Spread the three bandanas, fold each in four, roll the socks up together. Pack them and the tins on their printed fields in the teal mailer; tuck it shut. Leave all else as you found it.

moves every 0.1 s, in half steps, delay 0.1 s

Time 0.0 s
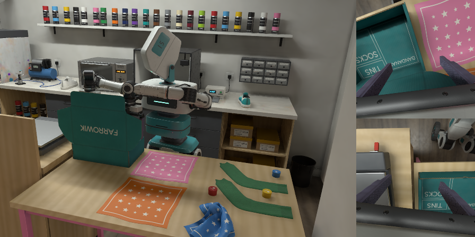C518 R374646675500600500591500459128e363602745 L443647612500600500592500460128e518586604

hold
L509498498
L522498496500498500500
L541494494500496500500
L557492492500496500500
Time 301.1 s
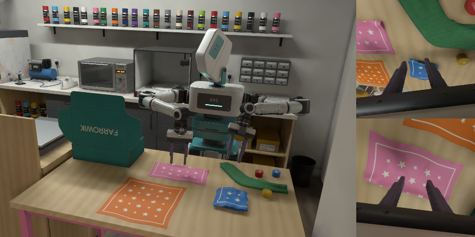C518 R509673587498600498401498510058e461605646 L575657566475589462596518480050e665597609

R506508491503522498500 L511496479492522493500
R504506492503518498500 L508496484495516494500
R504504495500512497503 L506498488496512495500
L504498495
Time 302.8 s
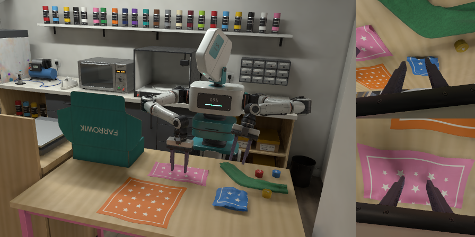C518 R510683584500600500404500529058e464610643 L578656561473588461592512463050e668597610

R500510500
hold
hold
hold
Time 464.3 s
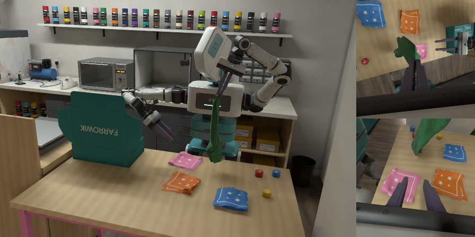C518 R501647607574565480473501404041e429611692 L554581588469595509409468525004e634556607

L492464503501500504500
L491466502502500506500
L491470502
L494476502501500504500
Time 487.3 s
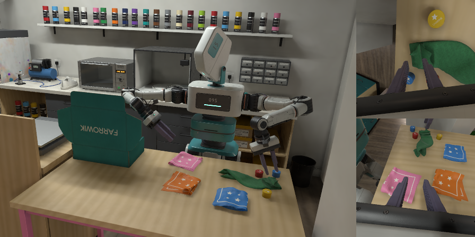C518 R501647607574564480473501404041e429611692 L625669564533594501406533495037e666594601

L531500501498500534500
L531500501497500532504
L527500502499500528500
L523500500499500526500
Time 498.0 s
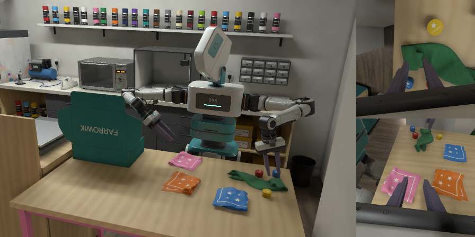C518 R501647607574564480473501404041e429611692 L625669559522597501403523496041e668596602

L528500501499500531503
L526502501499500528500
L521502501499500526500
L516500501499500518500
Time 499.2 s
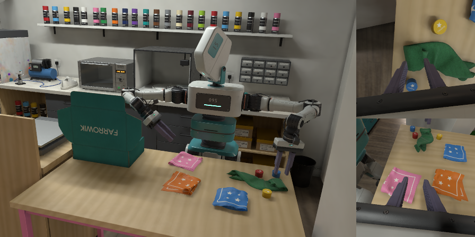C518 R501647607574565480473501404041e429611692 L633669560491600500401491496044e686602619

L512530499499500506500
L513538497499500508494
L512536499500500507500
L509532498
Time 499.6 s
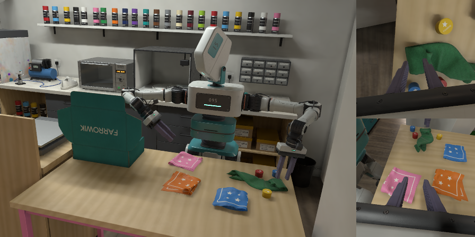C518 R501647607574565480473501404041e429611692 L635676559486599500401486496038e687605621

L504528499498500501500
L500526500
L500524500
L500522500
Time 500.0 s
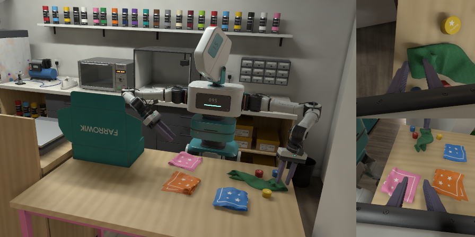C518 R501647607574565480473501404041e429611692 L636682559485599499401485496038e688606622

L500516500
L498512501
hold
L501506502
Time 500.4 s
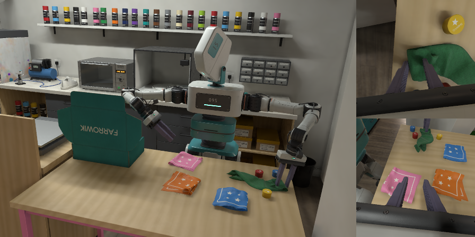C518 R501647607574564480473500404041e429611692 L636685559485599499401485496038e688607622

hold
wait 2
L501506502503500500500
L500508500503500500493
L497506500501500504500
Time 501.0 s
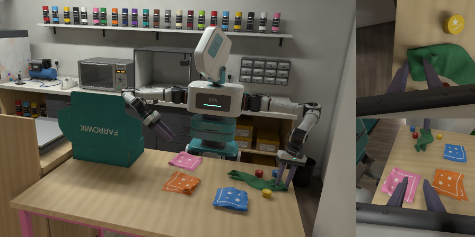C518 R501647607574564480473501404041e429611692 L636685559484599499401484496038e688607622

L496506501502498509486
L496506501500498510500
L496506501500500510493
L493504500500500513500
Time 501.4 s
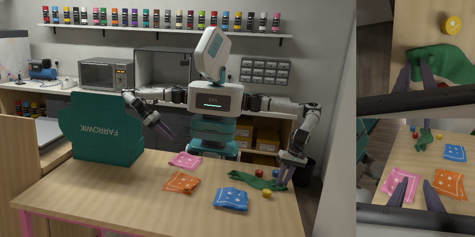C518 R501647607574564480473500404041e429611692 L635685559477597499403477495018e689607623

L493504500500500513492
L491504502501500512500
L493504500500500510495
L496504501500500507495
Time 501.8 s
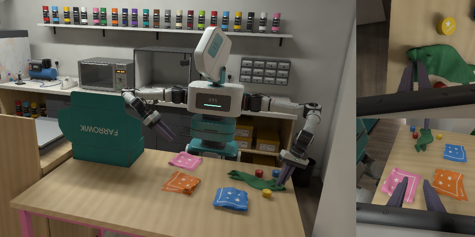C518 R501647607574564480473501404041e429611692 L633685559468595499405468496006e690608625

hold
L500506500
hold
hold
L498502501501500494500
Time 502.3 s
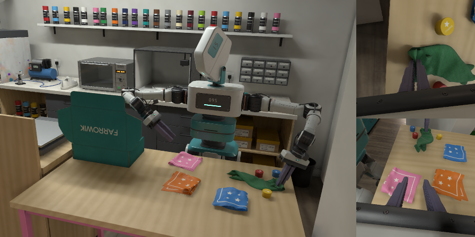C518 R501647607574564480473500404041e429611692 L633685559466594499406466495006e690608625

L498500501500502487500
L496494501500502477500
L496488501501502472500
L496484501500502467500
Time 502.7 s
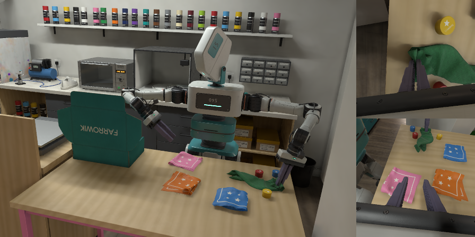C518 R501647607574565480473501404041e429611692 L632684559477597499403477496006e689607623

L497482500500504464500
L496480498500504464500
L494480499500502464500
L493480500500502464500
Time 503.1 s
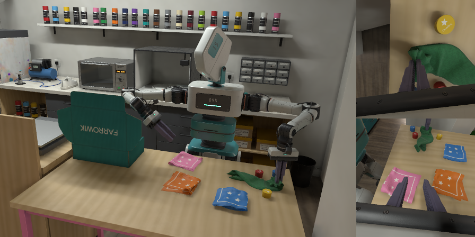C518 R501647607574565480473501404041e429611692 L631680559503600500400503499006e682604614

L491482502500504467500
L487486500500504467500
L482490499498506468500e442482454
L477492503498506468500e440478458
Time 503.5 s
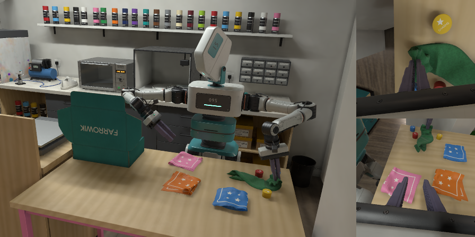C518 R501647607574565480473500404041e429611692 L629676559529596499404529502006e672601604

L477492503500506470500
L476494501501504472500
L474498502499504473500
L477504503498506474500
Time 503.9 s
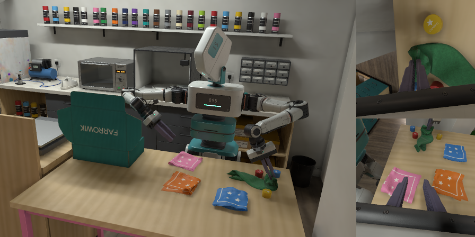C518 R501647607574565480473501404041e429611692 L624675560549587497413549505006e658598595

L477508503498508474500e432498474
L477512503496508475500e427490478
L477514503497508477500e430500481
L478516501497506480500e435512484
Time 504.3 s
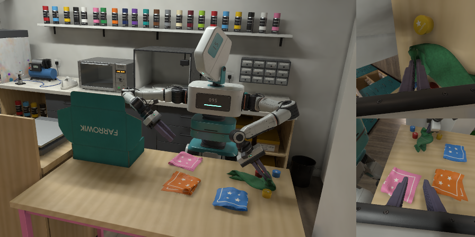C518 R501647607574565480473501404041e429611692 L618677560565575492425566508006e642597589

L478516501497506480500
L478514501499508478500
L478512501498506481500
L486510501496504485500
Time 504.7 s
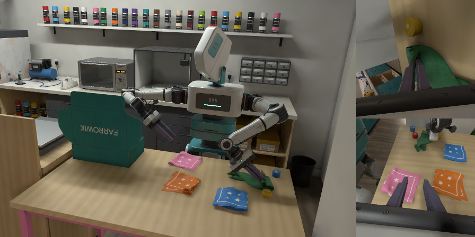C518 R501647607574565480473501404041e429611692 L614680561576564487437577511006e628600586

L490508500497504490500
hold
hold
hold
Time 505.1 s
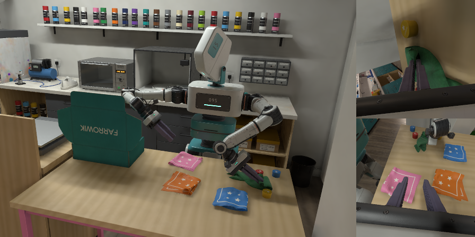C518 R501647607574565480473501404041e429611692 L612681561580559485442581510006e621603585

hold
L496500501502502499500
L494500502e488490501
L491502502500504500500e484482502
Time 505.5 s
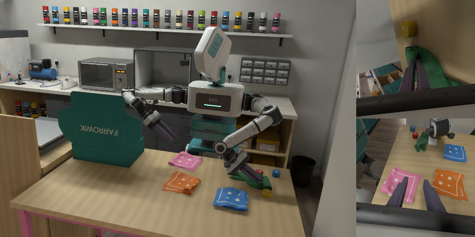C518 R501647607574565480473501404041e429611692 L611681561580559485443581511006e621603585

L490502503500506500500e484484502
L490502503503506500500
L493500500
hold
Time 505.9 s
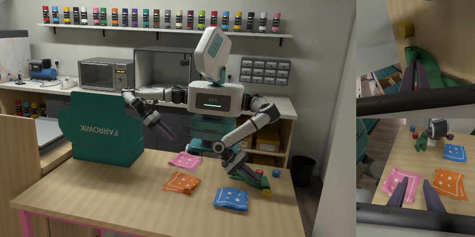C518 R501647607574565480473501404041e429611692 L609681561579559482443581514006e618600586

hold
hold
L500500500498502501510
L500500500497502500500
L502496499
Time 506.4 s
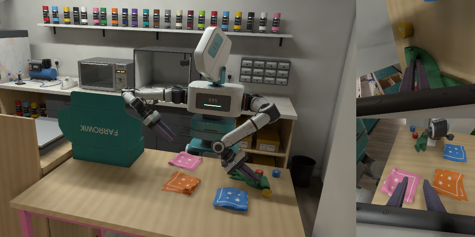C518 R501647607574565480473501404041e429611692 L609681561578559481443581514006e618600586

hold
hold
hold
L497498502501500502500
L492498503
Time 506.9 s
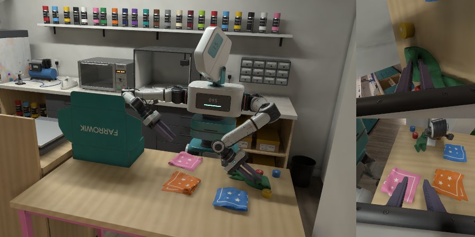C518 R501647607574565480473501404041e429611692 L609681561579559481443581514016e618600586

L485496504500500503500
L479496506501500504500
L476492505502500506500
L478490504502500509503
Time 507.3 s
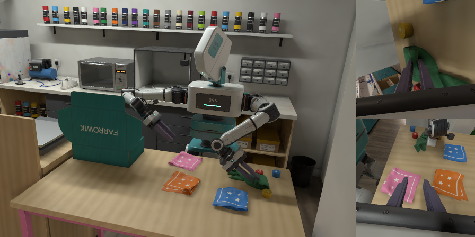C518 R501647607574565480473501404041e429611692 L606680562577561481441580514016e617599586

L481488505503500513500
L485484504505500519507
L491478502507500525500
L498476501506500528505
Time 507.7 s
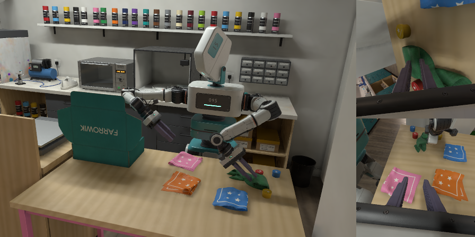C518 R501647607574564480473501404041e429611692 L602677563571569482433573516023e620596586

L500476500507500530500
L502476499507500530504
L506478498509500531500
L513484497509500531503
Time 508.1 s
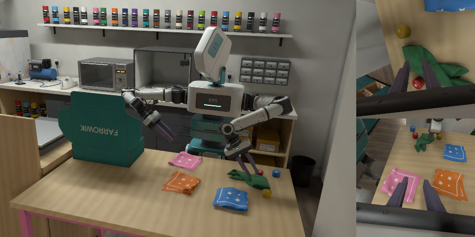C518 R501647607574564480473501404041e429611692 L602672563554583486419555520032e635591588

L522492496507500532500
L525496493507500532503
L528500494509500531500
L530500493509500531503
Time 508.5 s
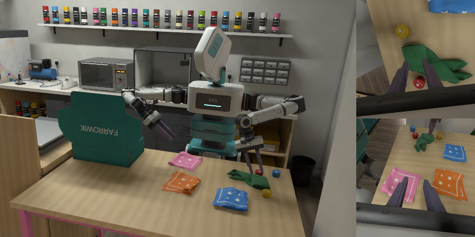C518 R501647607574564480473501404041e429611692 L606669562531595492408532522038e654591594

L530502493507500532500
L530502493507500532503
L526500495509500528500
L522498493507500522500
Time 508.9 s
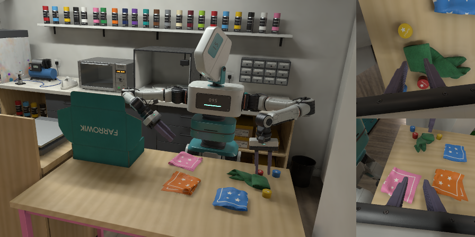C518 R501647607574564480473501404041e429611692 L612670561507600498403507524044e670596603

L516500495503500518500
L512500496503500513500
L507500500
hold
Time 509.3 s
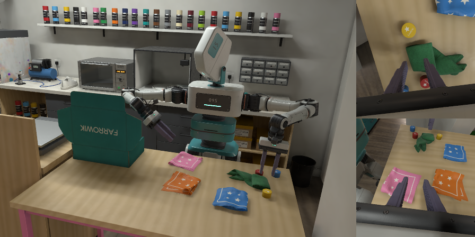C518 R501647607574564480473501404041e429611692 L616669559492600501403492524044e677599609

hold
hold
L500510500501496502500
L498520501502492506500
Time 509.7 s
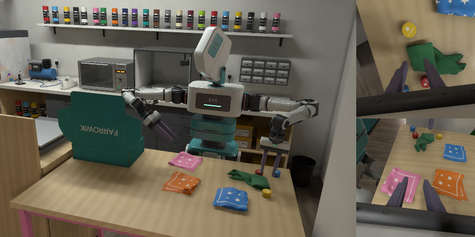C518 R501647607574565480473501404041e429611692 L616669559492600502403491524044e677599609

L497530502502488509500
L498536504502486509500
L500536503502490506500
L498530501500494503500
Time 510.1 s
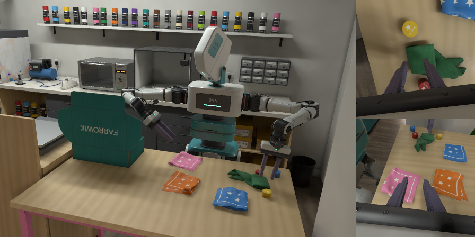C518 R501647607574565480473501404041e429611692 L616675560486599502402486516044e679602611

L499526498
L500524500500498500500e499502498
L500522500e500498500
L500520500
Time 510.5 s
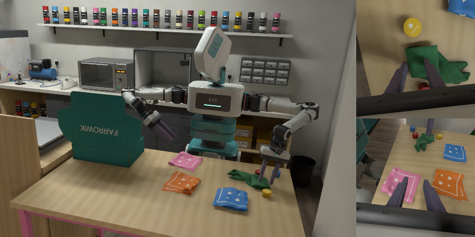C518 R501647607574565480473501404041e429611692 L616682560485599502402485513044e679604611

L498516501
L500512500
L500508500
hold
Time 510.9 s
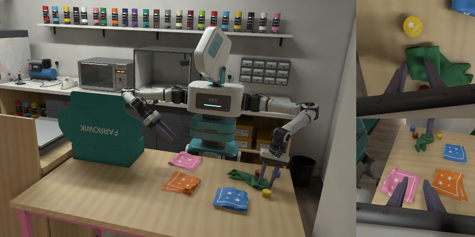C518 R501647607574564480473500404041e429611692 L616685560485599502402484512044e679604610

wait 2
L503508500
L503510500500502500492
L498508501501502504500
L494506502503500508483
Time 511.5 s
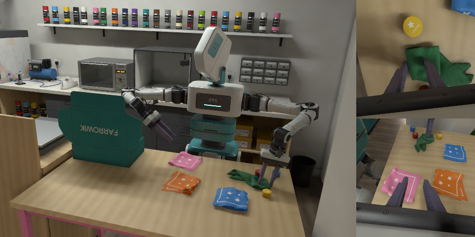C518 R501647607574564480473500404041e429611692 L615685560483599502402483513044e679604610

L491506502503500510500
L494506502503500510490
L494504502501500512500
L494504502501500512492
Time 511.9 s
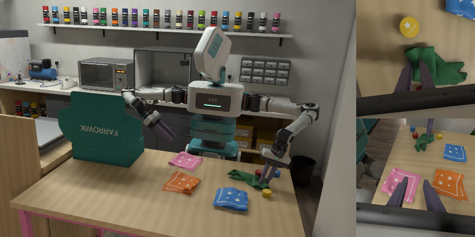C518 R501647607574564480473500404041e429611692 L613684560475597503404474513018e680605612

L491504502503500510500
L491504502503500510494
L494504502500500507494
hold
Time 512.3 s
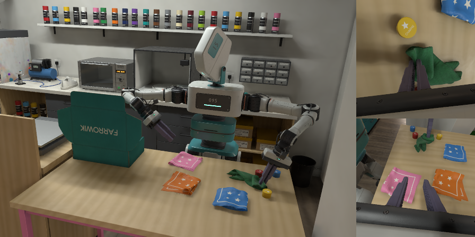C518 R501647607574564480473501404041e429611692 L612684560467594505407466513007e682606613

hold
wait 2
L498500501501502494500
L497496502499502488500
L497492502498502481500
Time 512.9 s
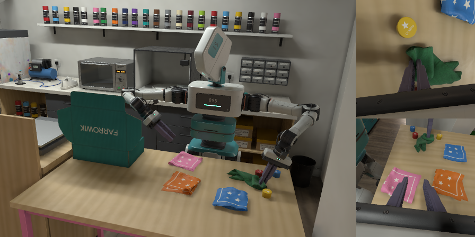C518 R501647607574565480473500404041e429611692 L612684560468594504406467513007e682606613

L497486502496504475500
L496482501495504471500
L497480502494504466500
L497478502494506466500
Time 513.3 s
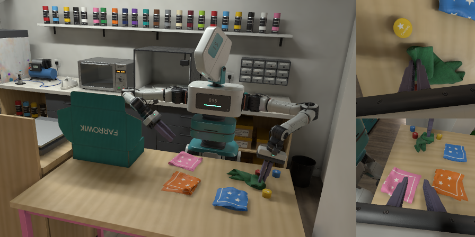C518 R501647607574565480473501404041e429611692 L611681561485599502403484516007e677603608

L496476501494506466500
L494478502496504468500
L492478503494506469500
L489482506493506470500e447474470
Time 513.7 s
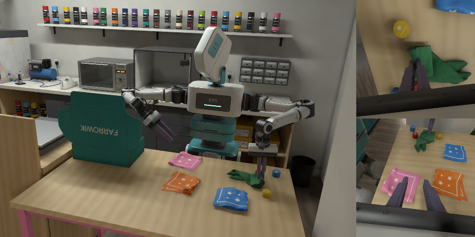C518 R501647607574565480473501404041e429611692 L610676561510600498402510520006e667598601

L486486508494506472500e447474473
L482490509493508475500e442480474
L479494511493508475500
L477492513495508476500
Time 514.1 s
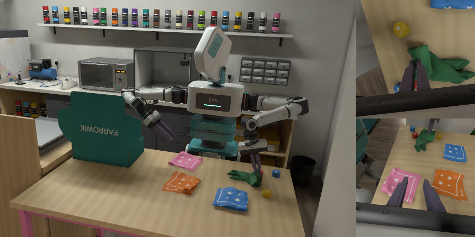C518 R501647607574565480473501404041e429611692 L607673563530595492408531524006e655593595

L480492513495510476500
L480496513493510478500
L479498511493508478500
L479502511493508480500
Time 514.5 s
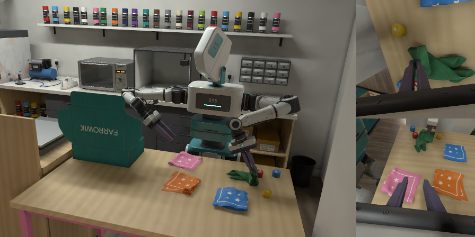C518 R501647607574565480473501404041e429611692 L602672566546587485417548528006e642590590

L480506510494510482500
L481510512494510482500
L480514513492510483500
L481514512492510483500
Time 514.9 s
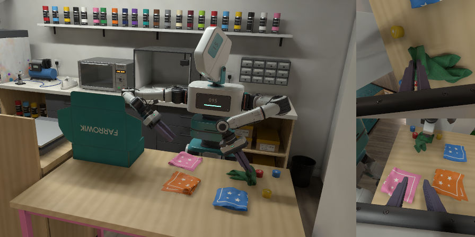C518 R501647607574565480473501404041e429611692 L598673568557579477427561530006e629591588

L480514510492512483500e437498500
L480514510492512483500e431490505
L480514510492510483500e432498507
L480514510492508486500
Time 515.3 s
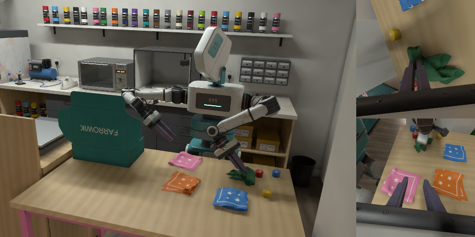C518 R501647607574565480473501404041e429611692 L593676571564569467439572532006e615591588

L483512511493508488500
L488508507494508489500
L491506504497506492500
L495504504
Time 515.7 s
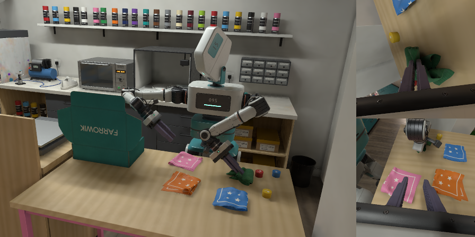C518 R501647607574565480473501404041e429611692 L590678573568560459448580531006e604594589

hold
hold
hold
hold
L498500501499500498511
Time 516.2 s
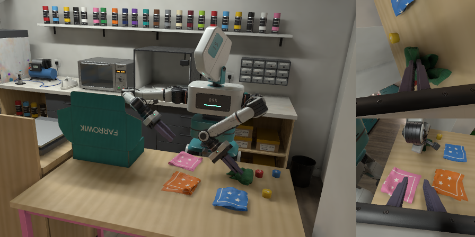C518 R501647607574564480473501404041e429611692 L589679573568560458449580531006e603595589

L498498501
hold
L502496499
hold
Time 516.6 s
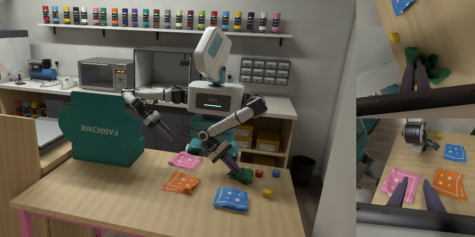C518 R501647607574565480473501404041e429611692 L589678573569559458450581531013e602595589

L500498500
L497498502
L492498506
L486498508501498502500
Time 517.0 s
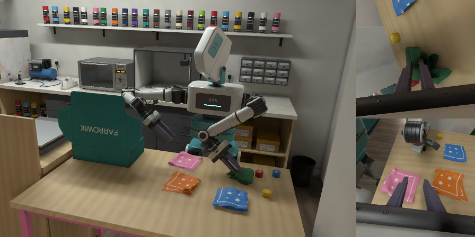C518 R501647607574565480473501404041e429611692 L589678573569559458450581531017e602594589

L483496511504500505500e488486507
L481492512505500506500e489476509
L480490513505500506503e493476508
L480488510507500512500e510476503
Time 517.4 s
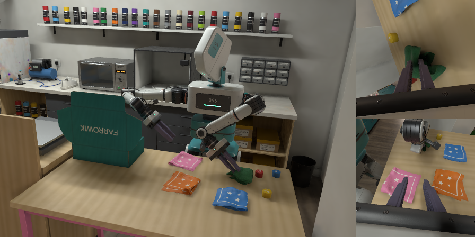C518 R501647607574565480473501404041e429611692 L585676576567562459447578533017e600592590

L486484508511500517506
R500500500 L495480504513500520500
L498476501514500525504
L499474498515500526500
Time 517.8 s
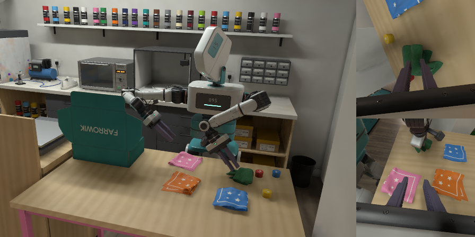C518 R501647607574564480473501404041e429611692 L582673577558574465437567539028e606586590

L502476499518500527504
L508480497518500527500
L512484493516498528503
L517490489517498529500
